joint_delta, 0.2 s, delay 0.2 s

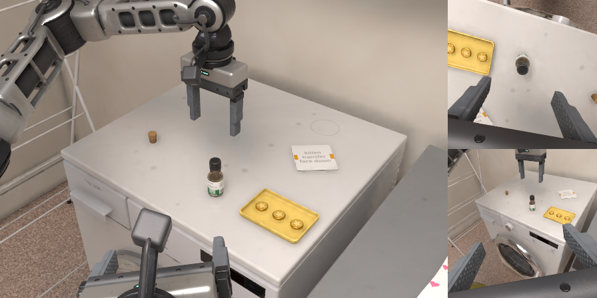R joints 54 27 -16 131 -84 84 -6, 326 -27 275, 10 91 -39, 99 -5 12, 103. L joints 132 67 -118 96 -74 100 -107, 417 383 176, 0 0 -100, -74 68 0, 80. Torso joints 342. Camera 349 -382 667, 9 80 -59, 99 -11 0

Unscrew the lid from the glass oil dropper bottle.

R423381338490272378507484 L443521506529468457231470 T499
